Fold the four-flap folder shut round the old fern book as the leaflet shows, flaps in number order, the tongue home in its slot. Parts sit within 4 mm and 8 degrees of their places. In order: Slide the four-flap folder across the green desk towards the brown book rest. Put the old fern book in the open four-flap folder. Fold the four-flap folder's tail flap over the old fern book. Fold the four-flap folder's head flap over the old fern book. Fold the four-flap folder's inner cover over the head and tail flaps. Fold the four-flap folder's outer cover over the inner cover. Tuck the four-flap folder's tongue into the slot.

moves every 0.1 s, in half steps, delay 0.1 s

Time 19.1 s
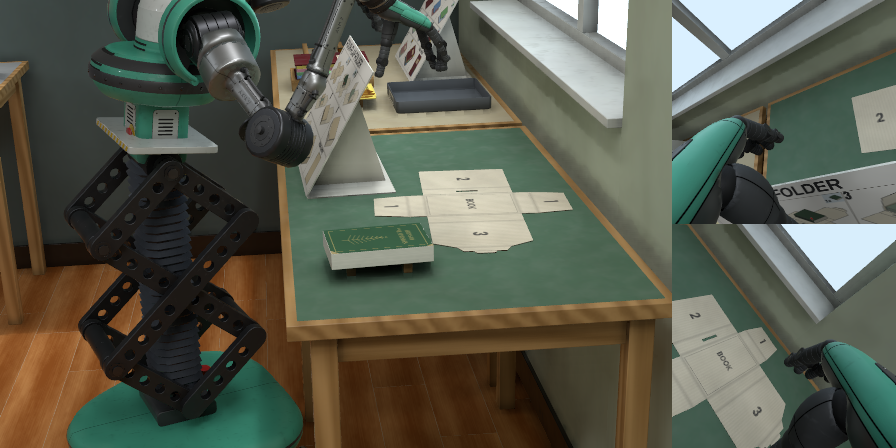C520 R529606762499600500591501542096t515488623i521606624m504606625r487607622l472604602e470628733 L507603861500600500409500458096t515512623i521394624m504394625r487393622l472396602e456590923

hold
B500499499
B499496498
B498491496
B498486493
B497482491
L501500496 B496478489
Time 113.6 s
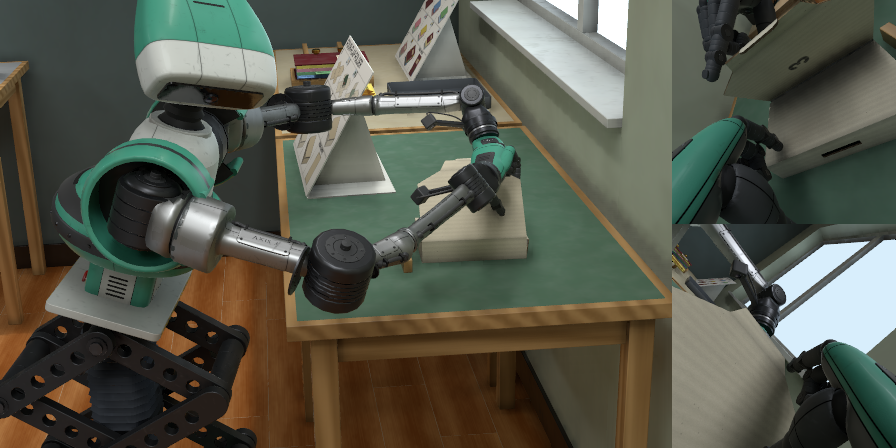C520 R567655735541566563503430571064t514493624i515601625m506543574r490541566l479539559e495650623 L569674761506598483474517595067t515512623i516404626m506456574r490460566l478461560e481633801

R503552450494500501500
R502546463500500500500t501500500i501499500
R500532484510500498500t500499500i501498500e481538498
R500520498e487528505
R500508502504500501500
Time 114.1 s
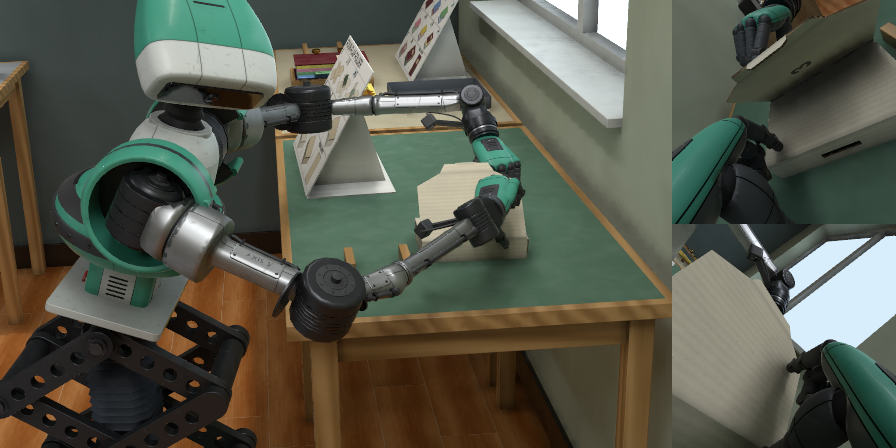C520 R567666726541565564503429571064t515493624i515600625m506543574r490541566l479539559e490658619 L569674761506598484474517595067t515512623i516404626m506456574r490460566l478461560e481633801

hold
Ri500504499
Ri500505498
Ri500505498
Ri500504498
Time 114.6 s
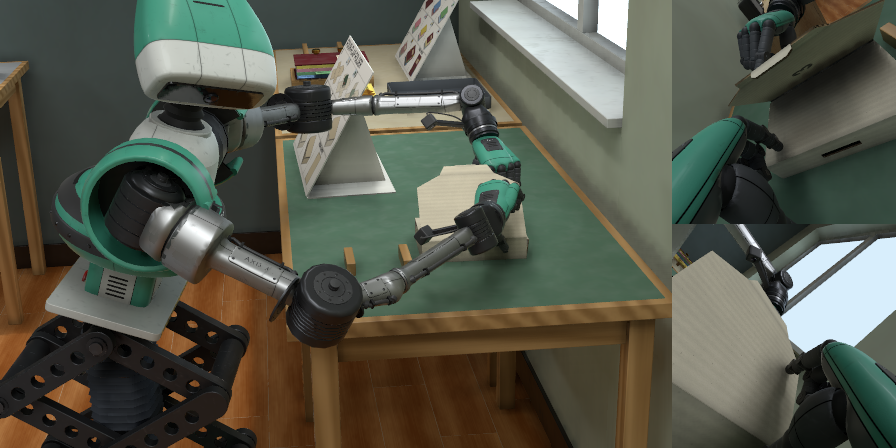C520 R567667726541564565503428569064t515492624i515599626m506543574r490541566l479539559e490660619 L569674761506598483474517595067t515512623i516404626m506456574r490460566l478461560e481633801

Ri500505498
hold
Ri500506497
Ri500506497
Ri500507497
Ri500507496
Ri500508496 L498506500
R501502504494500499500i500506497 L500498502507500503500
R501506506490500500500i500503499 L501490504512500506500
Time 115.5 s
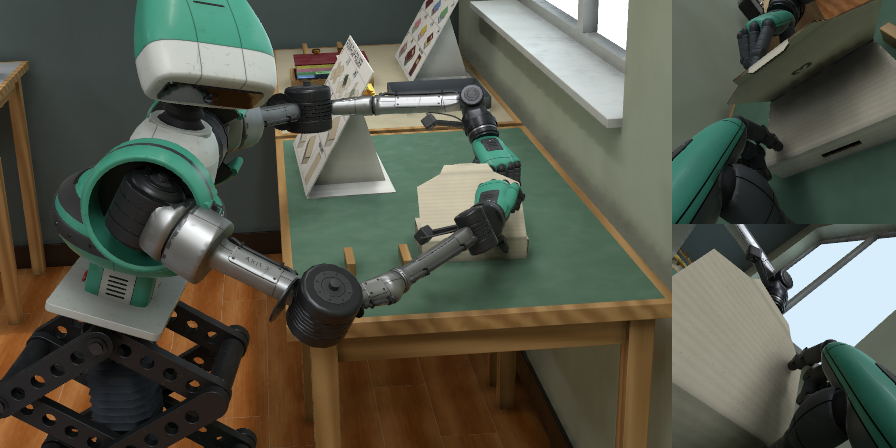C520 R567667726541564565503428569067t515492624i515605623m506543574r490541566l479539559e490660619 L569674761505598483474517595067t515512623i516404626m506456574r490460566l478461560e481633801

R502504508486500501500 L499482521516492507500
R500504508484500502500i500497501 L494482538522482507500
R499502506485500499500i501495502 L489482552525476509500i500494499
R499502504488500501500i501495503 L488488554527472510500i499488498
R501502504492500502500i501494503 L486504544527470512500i499488497
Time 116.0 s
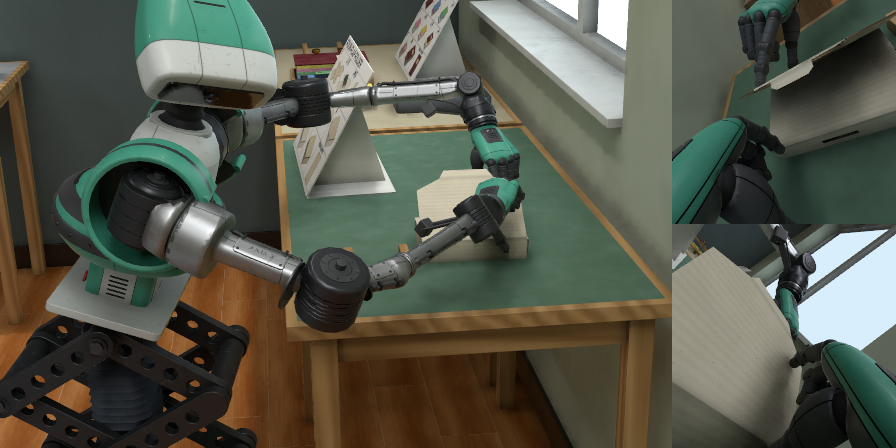C520 R568668728541571557503436577068t515492624i515607622m506543574r490541566l479539559e493653619 L568671768501600498464502593065t515512623i516407627m506456574r490460566l478461560e480629802

R501500504494500501500i500494502 L483522526526470515500i499493498
R499502504i500494502 L484526502518470516500i500497499
L486520476506470517500
L488508464497468515500
R500500500i500497501 L489500461491468512500
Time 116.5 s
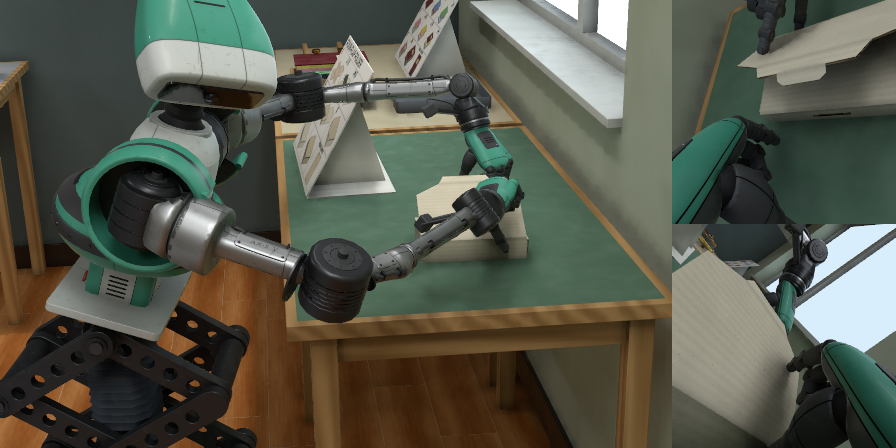C520 R568669729540574554504440580065t515492624i515601625m506543574r490541566l479539559e494651620 L564674773486598513441481579071t515512623i515395624m506456574r490460566l478461560e478628804

R500500502498500498500 L490496465486466511500
R499502504496500499500 L491496471484464512500
R499502506490500500500 L491498478486464511500e490494509
R499504506486500501500i500499500 L492500481486466509500
R500504508478500503500 L493500485483466508500
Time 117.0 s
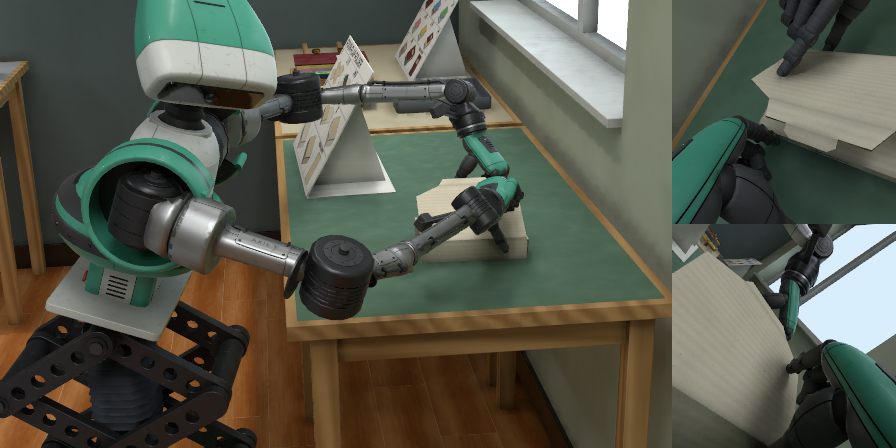C520 R568669729540576552504442582065t515492624i515599626m506543574r490541566l479539559e495649620 L561674765474596496422481559071t515512623i515396624m506456574r490460566l478461560e476628806

R501508512470500503500i500501500e518434523 L493500489483466508500i501498500
R501508514466500502500t500501500i500503499 L494500491485472506500i501497499
R501510512466500502500i500505498 L495502495489480505500
R501512512466500502500i500505498 L497500497495488503500
R500510510467500501500i500506498 Li502496499
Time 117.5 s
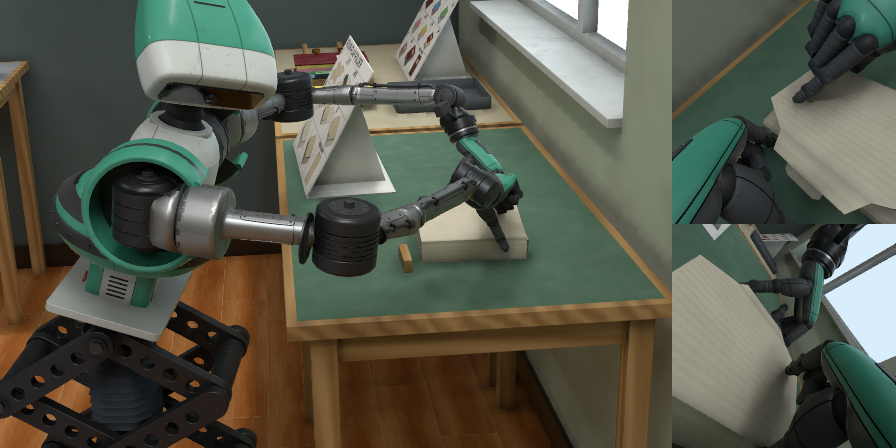C520 R568672731539587531504465593064t515492624i515597626m506543574r490541566l479539559e499635627 L559674761472593477410483539071t515512623i514396624m506456574r490460566l478461560e472628808

R500508508472500502500t500502501i500507498
R499508506476500501500 L498500498i502495498
R499506504i500507498
R498502502494500499500
Rt500503501i501503498
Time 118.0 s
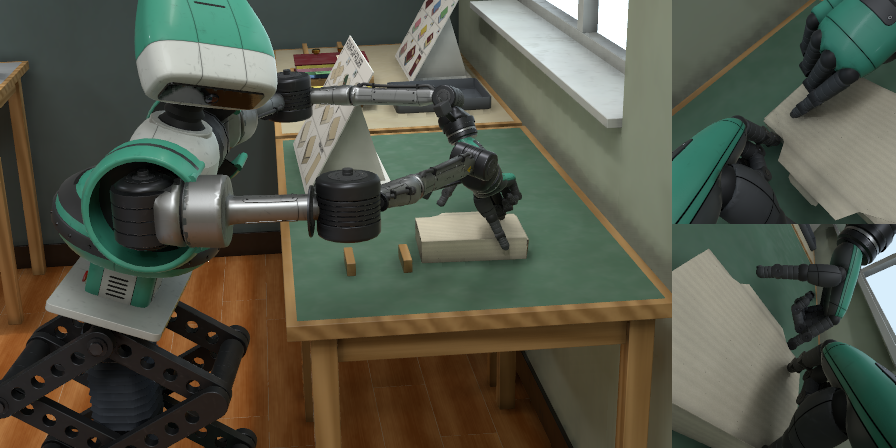C520 R568675732538592511504487599067t515491624i514602625m506543574r490541566l479539559e500628636 L559674761472593475409482537071t515512623i515395624m506456574r490460566l478461560e471628809

hold
Li502495498
Rt500504501i502500501
Ri502499501 Li502494498
Ri502497502
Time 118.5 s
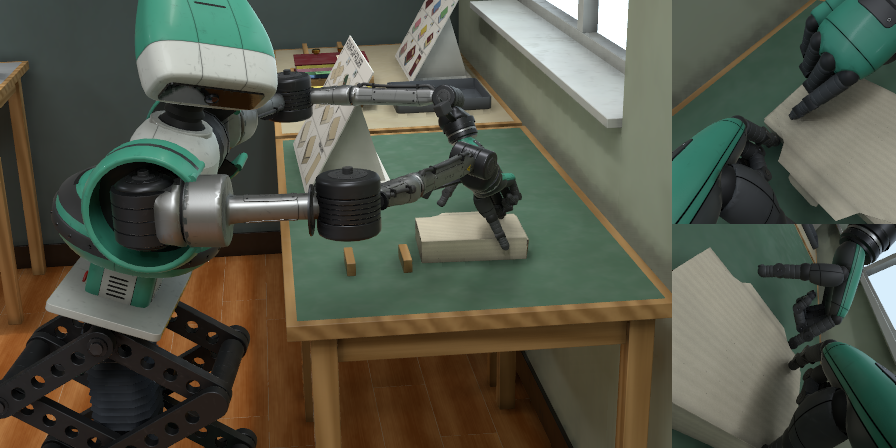C520 R568675732538592510505488599068t515491624i515605623m506543574r490541566l479539559e500628636 L559674761472593475409482537071t515512623i515396624m506456574r490460566l478461560e471628809

L500500500
Ri501497501
R500502498502500502500i501496501 L501494506496496501500
R499504494504502501500t500504500 L501484514492488502500
R499502494i501496501 L498472517492488502500i501499500
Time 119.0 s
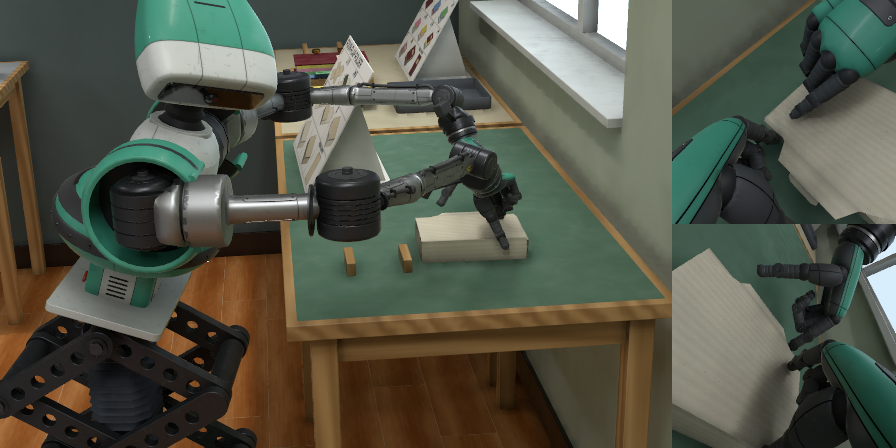C520 R568675732538592511505487599067t515492624i515603624m506543574r490541566l479539559e500628636 L559674761472592474409482537073t515512623i516392623m506456574r490460566l478461560e471628809

Rt500503500 L491462514i499503501
R500500498498500500500i501495502 L477468507
R500500498496500501500t500501501i501495502 L461482501i499503501
R500500500t500500501i501494502 L458498495
Rt500499500i500493502 L466510495500500500500
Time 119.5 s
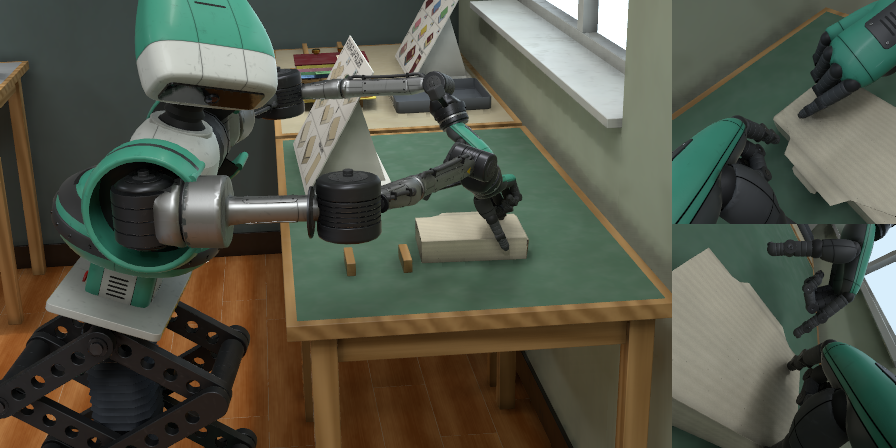C520 R568675731538592511506486599064t515495624i515603624m506543574r490541566l479539559e500628635 L555667764473591470407483532072t515512623i516393623m506456574r490460566l478461560e466627812

R500502500500500500500t500499500 L481522496
R500500500502500500500t500499500 L492528500
R502498498506500499500i501494502 L498528500
R502498498508500498500t501500500 L498528500i499500500
R502498498508500500500 L498524498
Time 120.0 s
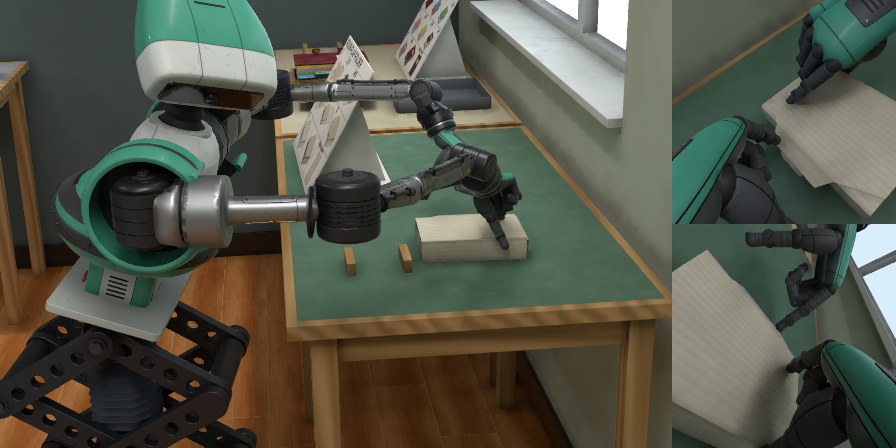C520 R568674731538591512506484599064t514492624i515599626m506543574r490541566l479539559e500628634 L550671763474592470407484532072t515512623i517394624m506456574r490460566l478461560e461628814

R500498500506500501500i500499500e500500492 L499512496
Ri499502499e499496496 L501500496
Ri499505499 L501492494
Ri499507498 L499492494
Ri500507498 L498494492i502500500
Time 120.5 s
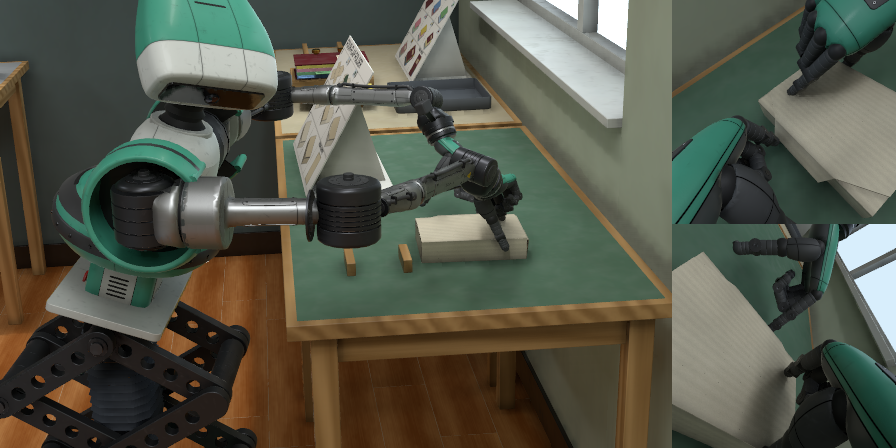C520 R568674731539591516506480598063t515491624i515595627m506543574r490541566l479539559e499629632 L550674763473591470407483532071t515512623i514395624m506456574r490460566l478461560e461628813

Ri500503499 L498496492
Rt500503501 L500496492i503500500
L500498492
R498500502496500499500t500504501i500499500 L498500492
R501502504492500500500t501505501 L498504492i503499500
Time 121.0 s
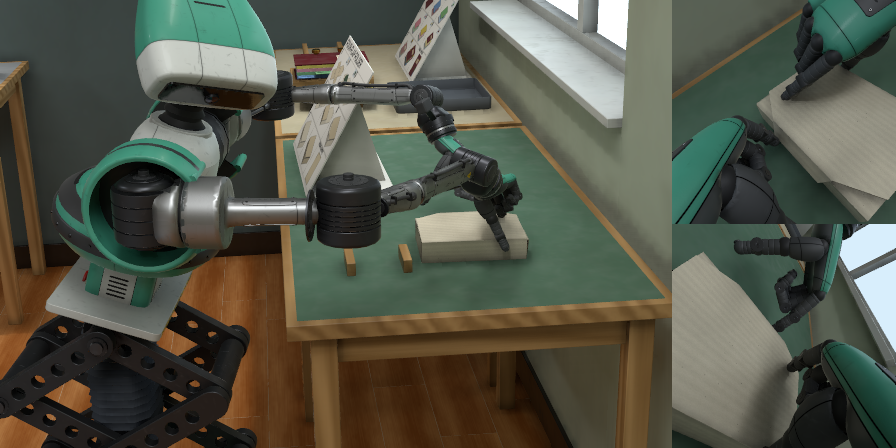C520 R568674731538591516506480598068t515490624i515602625m506543574r490541566l479539559e499629632 L550673761473591470407483531071t515512623i514395623m506456574r490460566l478461560e462628813

R501504504488500501500 L499504494
R499506504488500501500t501505501i501499501 L499504496i504499500
R498504502490500500500t500505501 L500504498
Ri501498501 L500502500i504500500
R500502498500500500500 L499498504i503502501
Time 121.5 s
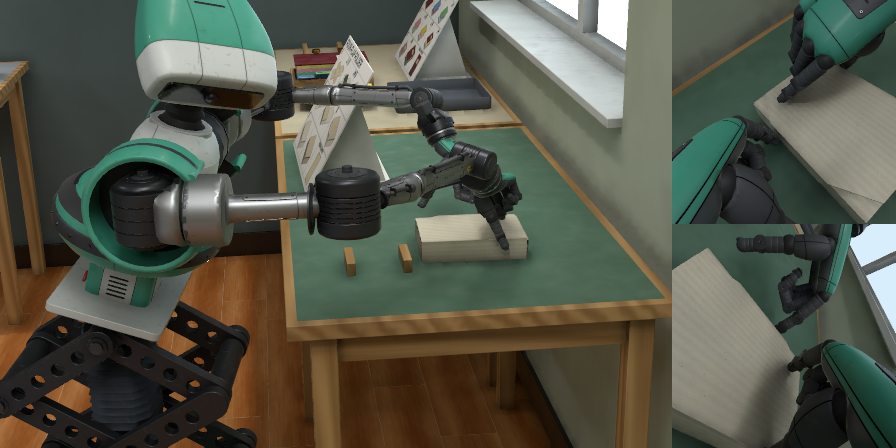C520 R568675731538592510505487599066t515492624i514602625m506543574r490541566l479539559e500627636 L550674761473591470407483531071t515512623i515395623m506456574r490460566l478461560e462628813

R499500496506500501500t500504501i502497501 L500488516502506500500i503503501
R499500494506500501500 L501478531506512499500i502505502
R499500496504500499500 L502480528503512497500i499500501
Li497497500
Li497496499
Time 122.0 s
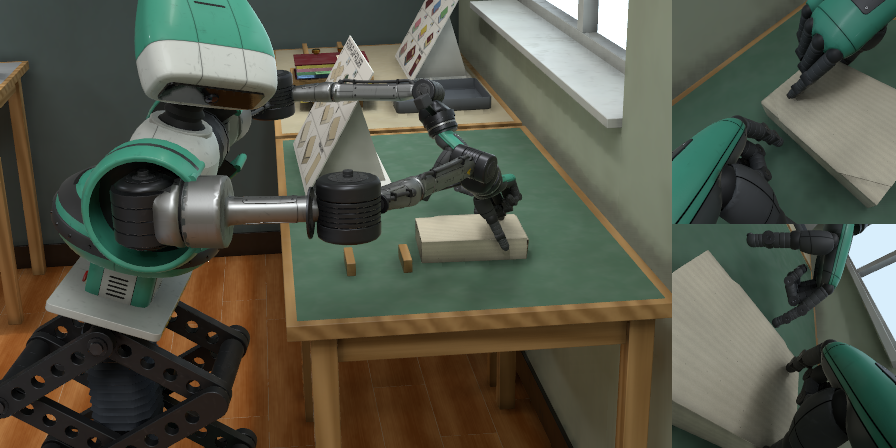C520 R568674731538591513505484599063t515494624i516601625m506543574r490541566l479539559e500628634 L550671765472592474409483537070t515512623i518398625m506456574r490460566l478461560e462628813

hold
Rt501501501
L498498500
R500498492508500500500i500499500 L498482502
R500494482518500500500t500501500 L501460504
R497468480520500499500i499501500 L502434502502500500500
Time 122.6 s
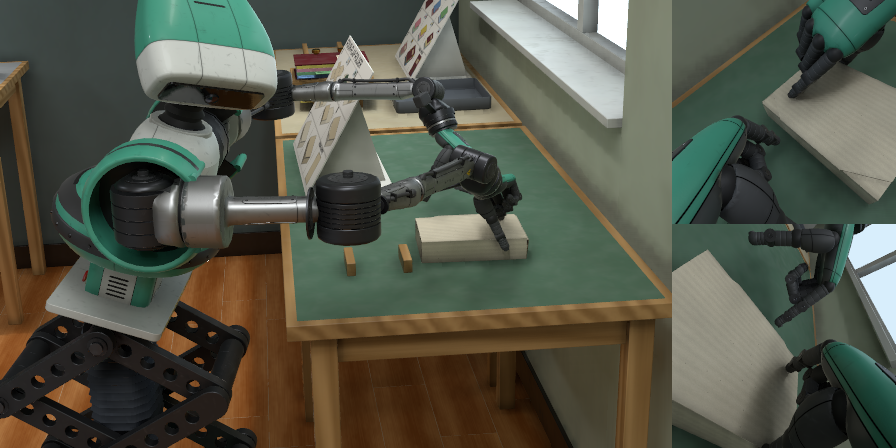C520 R568674730539591515505482598063t515494625i516600626m506543574r490541566l479539559e499629632 L550670766472592474409483537072t515512623i515394624m506456574r490460566l478461560e462628813

R493434485514500499500t500498500e496480464 L500418500e509480496
R486404493508500498500e496454474 L498408500e513476493
R481396496e496448481 L498408500e517478492
R479404497e495452487 L500422498e517482492
R481420496e493458487 L501440496
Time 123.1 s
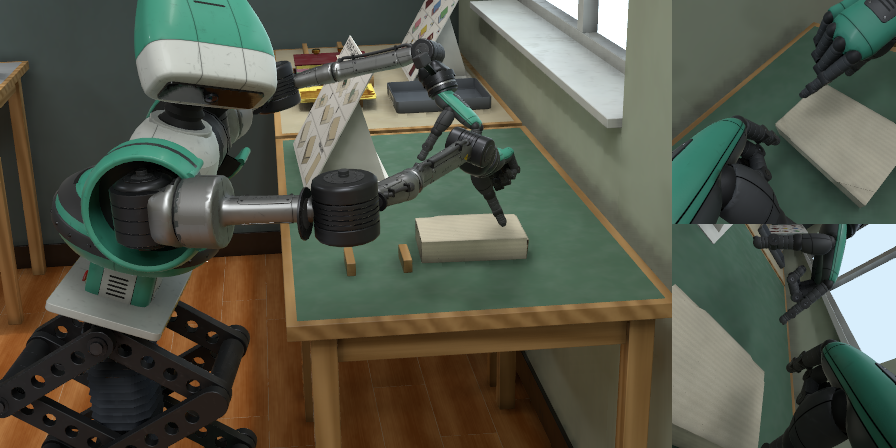C520 R566657728540589524505471596064t515493625i515601625m506543574r490541566l479539559e499623624 L550650766472593474409483537072t515512623i515394624m506456574r490460566l478461560e464623812

R487448497e497474495 L502464498
Re497490495 L500486498
R500496500
hold
hold
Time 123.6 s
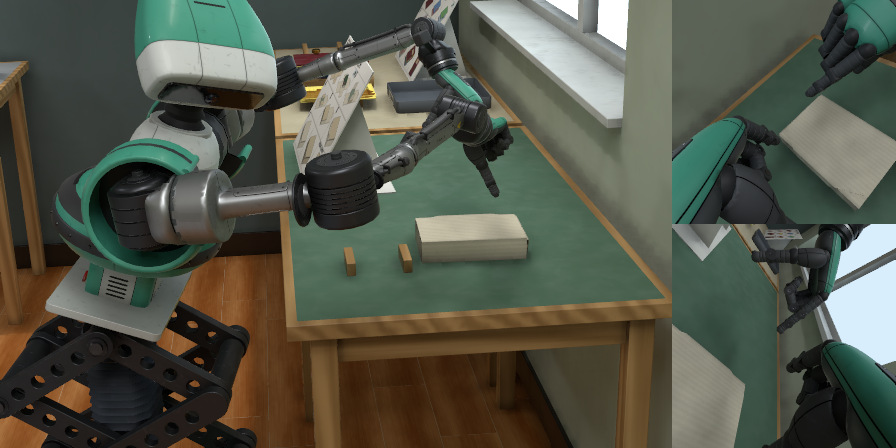C520 R563646727539589524505472596064t515493624i515601625m506543574r490541566l479539559e498617622 L550642766472592474409483537072t515512623i515394624m506456574r490460566l478461560e466621811

hold
hold
hold
hold
hold
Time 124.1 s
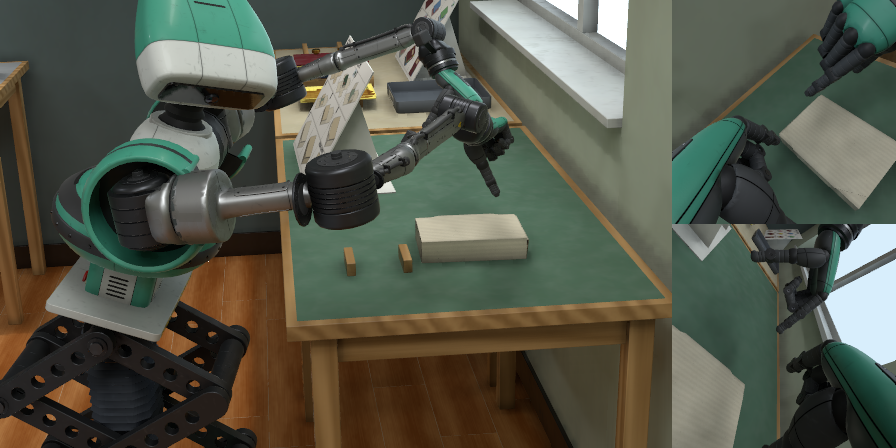C520 R563646727539589524505472596064t515493624i515601625m506543574r490541566l479539559e498617622 L550642766472592474409483537072t515512623i515394624m506456574r490460566l478461560e466621811

hold
hold
hold
hold
hold
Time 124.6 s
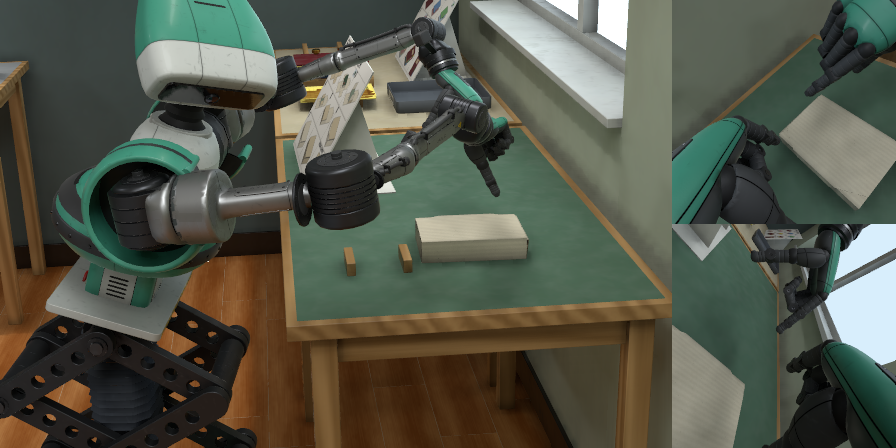C520 R563646727539589524505472596064t515493624i515601625m506543574r490541566l479539559e498617622 L550642766472592474409483537072t515512623i515394624m506456574r490460566l478461560e466621811

done
